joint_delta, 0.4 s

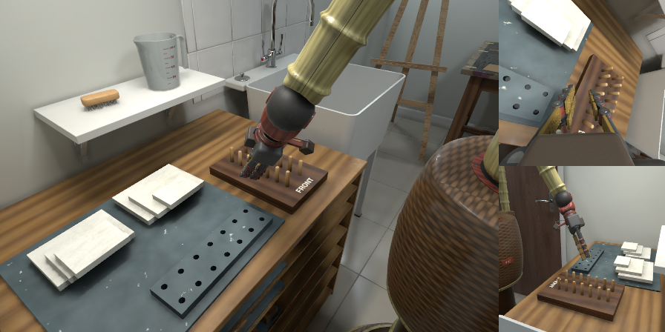R joints -35 -14 87 79 -83 28 66, 521 184 869, 57 -18 -81, 54 -66 52, 30. Torso joints 265. Base. Camera 42 613 1310, 62 -55 -56, -67 -75 -1

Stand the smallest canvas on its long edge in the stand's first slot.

R413560599420138680694500 T498 B500500500
